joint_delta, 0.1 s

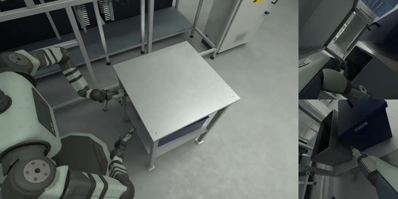R joints 47 26 54 83 -35 12 -1, 386 39 181, 4 99 -13, 78 -12 -62, 25, tips 46 87 63, 22 120 81, 4 129 86, -14 122 82. L joints 46 47 65 98 -51 42 -114, 476 198 207, 43 -4 -90, -90 7 -43, 80, tips 25 0 106, 18 -92 103, 4 -92 105, -11 -96 100. Torso joints 480. Camera 296 -414 1172, 27 47 -84, 89 -46 3

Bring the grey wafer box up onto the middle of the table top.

R500500500500500500500501t500499500i501501500m500500500r500501499 L500500500500500500500501t488509498i500504501m500502500r501506503
